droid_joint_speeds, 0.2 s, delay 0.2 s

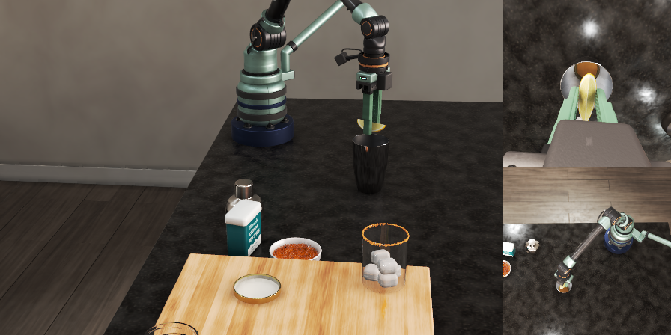R joints 3 28 90 63 -17, 459 -22 159, -1 0 -100, 25 -97 0, 22. Camera 1680 -1213 781, -76 53 -39, 58 81 -3

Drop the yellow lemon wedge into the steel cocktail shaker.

[0.00, 0.14, 0.04, -0.17, 0.00, 0.55]
